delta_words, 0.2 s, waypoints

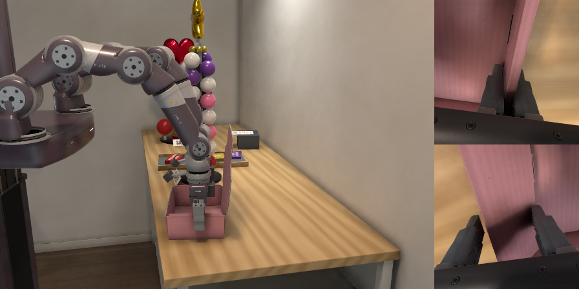R -56 519 1122, 0 100 0, 0 0 100, 63. L -61 542 1353, -1 100 0, -1 0 100, 13. Base. Camera 572, 0 25 97, 100 1 0

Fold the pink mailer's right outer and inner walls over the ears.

R left 1 down 11 near 7 tipaway 0 close 5 L right 0 tipaway 0 close 5 B500500500
